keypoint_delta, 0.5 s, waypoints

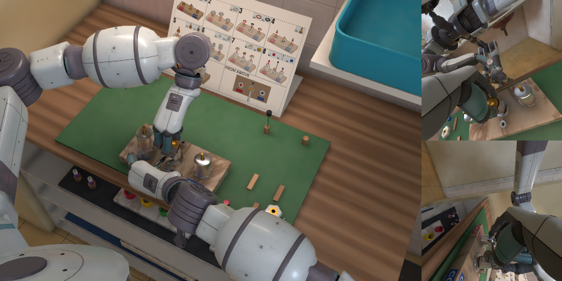R -146 934 613, 7 64 76, -95 -20 26, 41, tips 21 27 153, 30 88 155, 6 89 154. L -109 929 687, 1 100 -1, 38 0 93, 20, tips 21 -37 153, 34 -77 154, 9 -77 154. Base. Camera 1043, -1 80 60, 100 1 0

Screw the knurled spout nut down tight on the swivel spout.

R500500500484496504517503495t500508500i500492500m500491500 L501497500495499507506499494t500503500i500497500m501497500 B500500500
